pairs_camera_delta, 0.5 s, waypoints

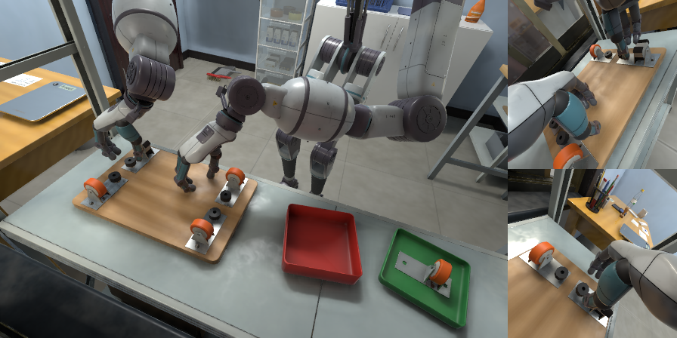R -358 -43 723, -6 73 68, -98 -16 9, 48, tips 20 20 154, 33 89 154, 9 89 155. L -141 23 696, -8 72 69, 79 -38 49, 39, tips 21 -30 152, 33 -89 154, 9 -92 154. Base. Camera 1253, 7 -72 -69

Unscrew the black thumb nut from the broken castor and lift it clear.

R: position x=-32 y=+1 z=+4 rotation rx=+0.2 ry=+0.1 rz=-0.1 grip=-23 thumb thumb_x=+2 thumb_y=+22 thumb_z=-4 index index_x=-1 index_y=-7 index_z=-2 middle middle_x=+0 middle_y=-8 middle_z=-3 | L: position x=+1 y=+8 z=+8 rotation rx=-0.4 ry=+0.0 rz=-0.9 grip=+6 thumb thumb_x=+0 thumb_y=+6 thumb_z=+1 index index_x=+0 index_y=-3 index_z=+1 middle middle_x=+0 middle_y=+1 middle_z=+1 | base forward=+0 left=+0 turn_left=+0.0
